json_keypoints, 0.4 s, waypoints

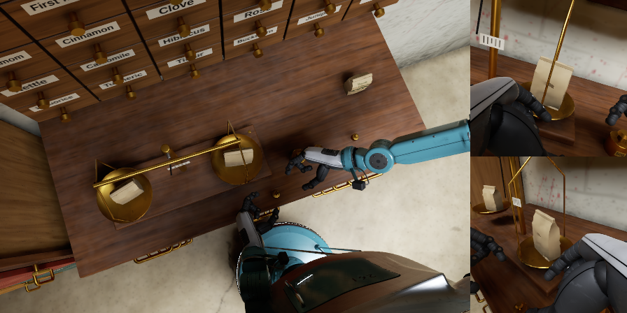R 355 -47 106, -32 61 -72, 88 47 0, 28, tips 16 17 125, 15 77 126, 7 44 74. L 321 58 97, 40 -72 -57, -87 -49 0, 34, tips 15 -13 125, 15 -81 125, 6 -44 74. Camera 299 154 1081, 17 -6 -98, -34 -94 0
{"right": {"points": [393.4, -120.6, 192.8, 333.8, -58.6, 105.8, 375.9, -36.1, 106.0], "thumb": [15.6, 17.4, 124.7], "index": [15.1, 76.7, 125.8], "middle": [6.6, 43.7, 74.2]}, "left": {"points": [272.9, 144.3, 165.5, 296.9, 45.2, 96.7, 344.5, 71.5, 96.8], "thumb": [14.9, -12.6, 124.7], "index": [14.7, -80.5, 125.1], "middle": [6.4, -43.5, 74.2]}}

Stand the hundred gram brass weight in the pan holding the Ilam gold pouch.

{"right": {"points": [406.9, -215.2, 228.0, 347.4, -142.8, 149.3, 391.0, -122.7, 149.5], "thumb": [15.5, 17.6, 124.7], "index": [15.2, 77.2, 125.0], "middle": [6.6, 43.7, 74.3]}, "left": {"points": [279.2, 122.3, 146.8, 301.2, 22.9, 77.7, 349.5, 48.5, 77.7], "thumb": [14.9, -12.5, 124.7], "index": [14.8, -80.8, 125.1], "middle": [6.3, -42.8, 74.3]}}
